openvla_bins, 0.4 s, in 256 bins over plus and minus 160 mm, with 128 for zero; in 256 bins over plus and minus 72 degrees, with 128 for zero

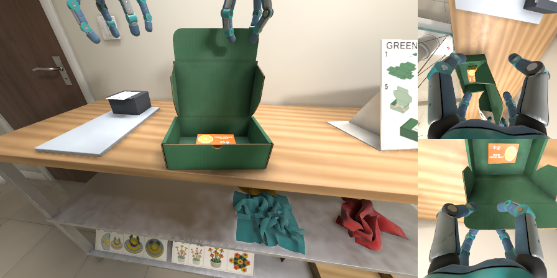R 73 -236 315, 0 73 68, -70 -49 52, 50, tips 0 -32 123, 31 0 123, 0 31 123, -32 0 123. L -173 -221 281, 14 74 66, -71 -40 59, 95, tips 0 54 123, 54 0 124, 0 -54 123, -54 0 123. Base. Head 12 32. Camera 235, 0 -85 -53

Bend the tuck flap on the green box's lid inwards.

127 128 126 128 128 128 102 128 128 128 128 128 128 128 128 128 128 128 128 128 128 127 128 128 128 194 128 128 128 128 128 128 128 128 128 128 128 128 128 128 128 128 128
